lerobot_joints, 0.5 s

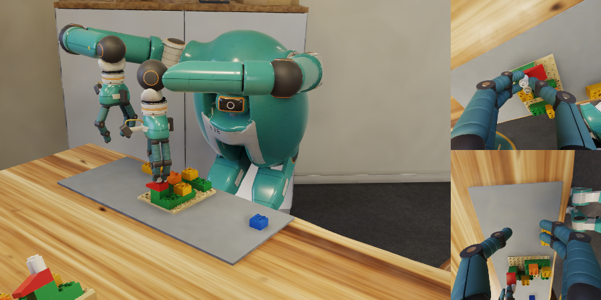R joints 121 71 -75 112 102 -91 -102, 483 -167 124, 0 0 -100, -98 17 0, 45, tips 0 -31 145, 12 30 147, -12 30 146. L joints 124 42 -79 76 -85 92 -66, 593 50 97, 4 5 -100, -60 -80 -6, 6, tips 0 12 146, 12 -10 146, -12 -12 147. Torso joints 326. Base. Camera 1433 666 552, -83 -43 -36, -47 88 3
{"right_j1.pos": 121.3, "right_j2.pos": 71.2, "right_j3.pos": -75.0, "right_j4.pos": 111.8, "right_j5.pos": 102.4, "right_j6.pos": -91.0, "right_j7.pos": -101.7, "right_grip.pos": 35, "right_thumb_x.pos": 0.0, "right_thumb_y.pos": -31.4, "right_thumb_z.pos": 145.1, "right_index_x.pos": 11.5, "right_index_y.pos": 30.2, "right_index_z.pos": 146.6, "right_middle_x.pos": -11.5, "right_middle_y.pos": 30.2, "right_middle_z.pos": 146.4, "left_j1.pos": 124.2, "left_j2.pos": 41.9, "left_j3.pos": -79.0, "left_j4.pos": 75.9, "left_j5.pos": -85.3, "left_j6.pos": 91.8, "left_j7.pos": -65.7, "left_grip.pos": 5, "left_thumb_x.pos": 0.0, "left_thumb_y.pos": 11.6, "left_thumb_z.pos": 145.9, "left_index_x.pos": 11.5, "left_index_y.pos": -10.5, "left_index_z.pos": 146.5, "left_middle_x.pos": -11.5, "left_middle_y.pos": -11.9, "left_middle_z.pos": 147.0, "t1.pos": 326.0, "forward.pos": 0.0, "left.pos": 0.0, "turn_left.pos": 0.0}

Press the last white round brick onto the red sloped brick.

{"right_j1.pos": 121.3, "right_j2.pos": 71.1, "right_j3.pos": -75.0, "right_j4.pos": 111.7, "right_j5.pos": 102.4, "right_j6.pos": -91.0, "right_j7.pos": -101.7, "right_grip.pos": 35, "right_thumb_x.pos": 0.0, "right_thumb_y.pos": -31.6, "right_thumb_z.pos": 145.1, "right_index_x.pos": 11.5, "right_index_y.pos": 30.4, "right_index_z.pos": 146.6, "right_middle_x.pos": -11.5, "right_middle_y.pos": 30.4, "right_middle_z.pos": 146.3, "left_j1.pos": 124.0, "left_j2.pos": 41.9, "left_j3.pos": -79.1, "left_j4.pos": 76.0, "left_j5.pos": -85.5, "left_j6.pos": 91.7, "left_j7.pos": -65.7, "left_grip.pos": 0, "left_thumb_x.pos": 0.0, "left_thumb_y.pos": 5.5, "left_thumb_z.pos": 142.8, "left_index_x.pos": 11.5, "left_index_y.pos": -8.2, "left_index_z.pos": 146.3, "left_middle_x.pos": -11.5, "left_middle_y.pos": -6.9, "left_middle_z.pos": 144.9, "t1.pos": 326.0, "forward.pos": 0.0, "left.pos": 0.0, "turn_left.pos": 0.0}
